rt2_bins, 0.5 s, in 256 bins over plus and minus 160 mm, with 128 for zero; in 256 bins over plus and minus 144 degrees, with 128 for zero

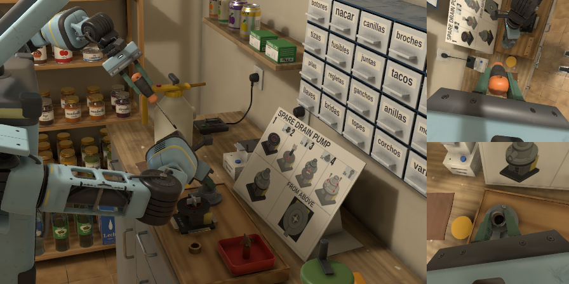R 559 111 89, 58 27 -77, 43 -90 0, 29. L 411 280 347, 54 -33 -77, -83 -5 -56, 32. Base. Camera 79 -1225 877, 32 85 -42, 94 -33 3

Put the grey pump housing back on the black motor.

0 128 127 134 128 128 128 254 128 128 128 128 128 128 255 128 128 128
